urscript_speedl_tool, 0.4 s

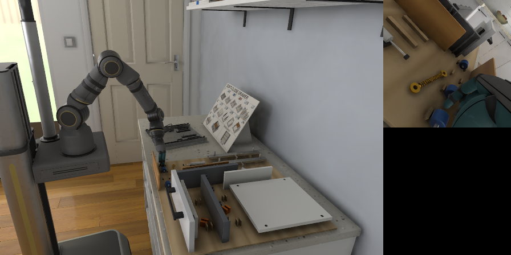R -122 602 1070, 0 100 -1, 21 -1 -98, 25, tips 12 13 104, 13 66 105, 5 37 62. Base. Camera 627, 1 37 93, 100 -2 0

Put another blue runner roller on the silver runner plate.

speedl(in_tool([0.000, -0.001, 0.002, 0.00, 0.00, 0.00]), a=5)
rq_move(198)
set_thumb([0.000, 0.015, 0.000])
set_index([0.000, -0.013, 0.000])
set_middle([0.000, 0.000, 0.000])
set_base([0.000, 0.000, 0.000])
